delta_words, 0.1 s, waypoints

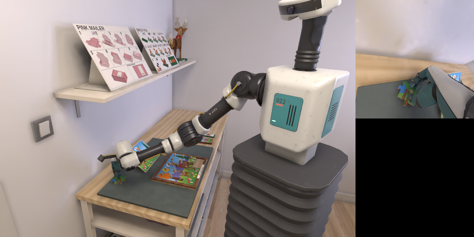R -306 694 980, 0 100 1, -51 0 86, 14, tips 15 32 125, 24 60 126, 7 62 125, -10 40 66, -21 39 59. Base. Camera 742, 0 36 93, 100 -1 0

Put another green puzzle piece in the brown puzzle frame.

R down 7 cw 1 close 5t500502500i500497499m500499500r500501499l500500500 B500500500
